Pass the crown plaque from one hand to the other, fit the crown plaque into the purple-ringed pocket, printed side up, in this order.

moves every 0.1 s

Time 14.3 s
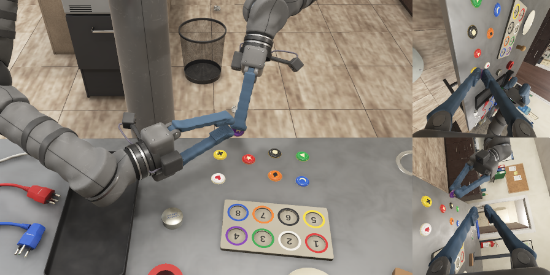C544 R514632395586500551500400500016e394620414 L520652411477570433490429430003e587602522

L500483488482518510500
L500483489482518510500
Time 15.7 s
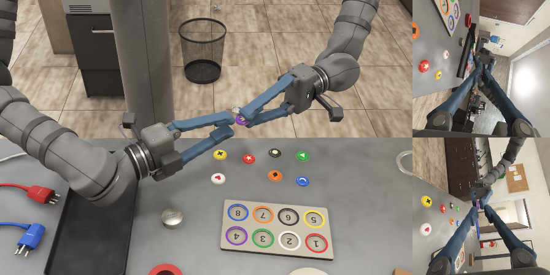C544 R514632395586500551500400500016e394620414 L521634400417505445497400496003e595572492

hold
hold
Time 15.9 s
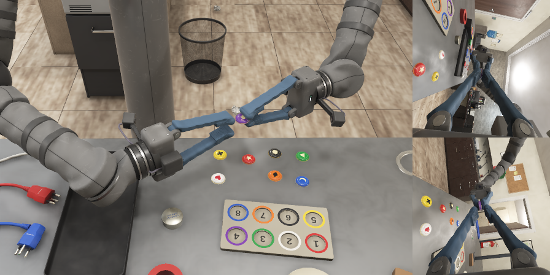C544 R514632395586500551500400500016e394620414 L521632399414501448500400499003e594573490

hold
hold
R503500503
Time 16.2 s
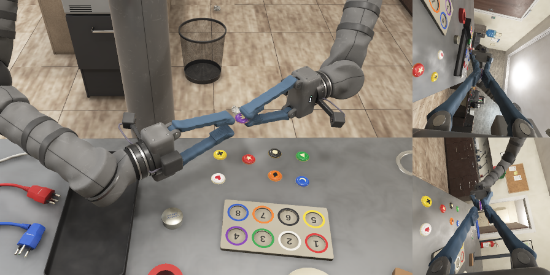C544 R514632395586500551500400500016e394620414 L521632399414500448500400500003e594573490

R507500505
R511500508
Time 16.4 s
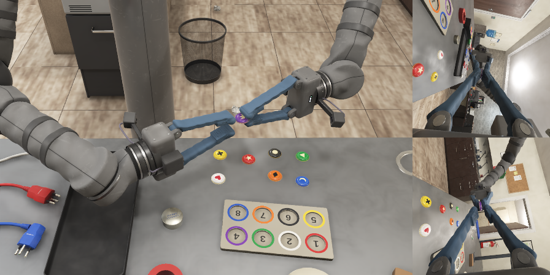C544 R515632395586500551500400500016e394621414 L521632399414500448500400500003e594573490

R512501509
R512501509
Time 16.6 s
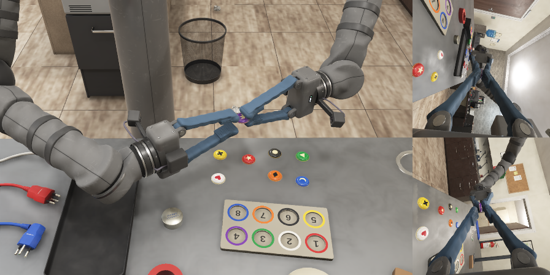C544 R517632397586500551500400500016e396621414 L521632399414500448500400500003e594573490

R511501508
R508500506
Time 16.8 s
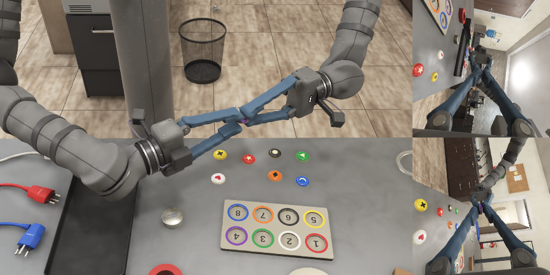C544 R519632398586500551500400500016e397622415 L521632399414500448500400500003e594573490

R504500503
hold
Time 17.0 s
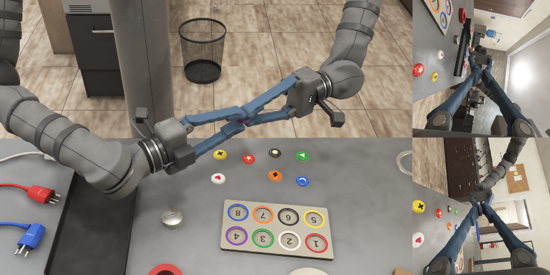C544 R520632399586500551500400500016e397622415 L521632399414500448500400500003e594573490

R500500500500500500491
hold
